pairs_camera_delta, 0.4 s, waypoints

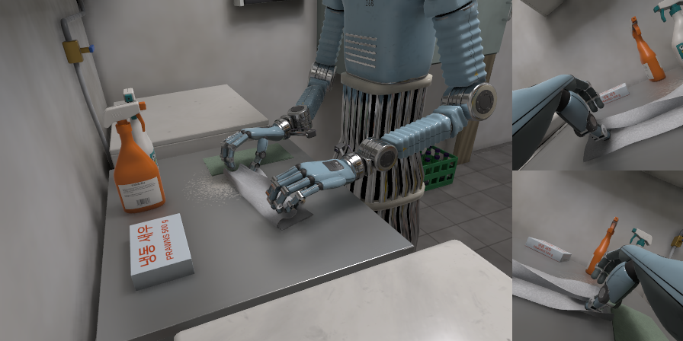R -40 -13 960, -27 96 3, -83 -22 -51, 49, tips 16 55 128, 25 120 128, 6 121 128, -11 122 123, -28 125 107. L 67 72 783, -48 79 38, 76 16 63, 50, tips 16 -56 129, 25 -122 128, 7 -124 127, -12 -124 123, -28 -123 108. Camera 479, -8 -88 -47

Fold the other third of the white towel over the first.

R: position x=+12 y=-8 z=+3 rotation rx=+1.6 ry=+0.3 rz=-1.9 grip=+4 thumb thumb_x=+1 thumb_y=-2 thumb_z=-1 index index_x=+0 index_y=+5 index_z=+0 middle middle_x=+0 middle_y=+5 middle_z=+0 ring ring_x=+0 ring_y=+4 ring_z=+0 little little_x=+0 little_y=+4 little_z=-1 | L: position x=+12 y=-8 z=+4 rotation rx=+0.4 ry=+1.7 rz=-2.1 grip=+4 thumb thumb_x=+0 thumb_y=+2 thumb_z=-1 index index_x=+0 index_y=-3 index_z=-1 middle middle_x=+0 middle_y=-1 middle_z=+0 ring ring_x=+0 ring_y=-1 ring_z=+0 little little_x=+1 little_y=-6 little_z=-2
